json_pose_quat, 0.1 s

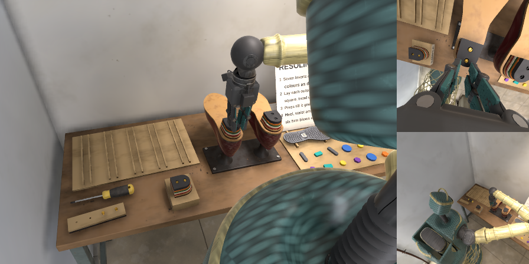R 570 -205 244, 0 -1 -100, -14 -99 1, 21. Base. Camera 2 204 822, 66 -32 -67, -41 -91 3
{"arm": {"position": [0.570, -0.205, 0.244], "rotation": [0.004, 0.998, -0.070, 0.000], "gripper": 0.021}, "base": [0.000, 0.000, 0.000]}

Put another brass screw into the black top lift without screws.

{"arm": {"position": [0.569, -0.182, 0.254], "rotation": [0.004, 0.998, -0.070, -0.001], "gripper": 0.024}}
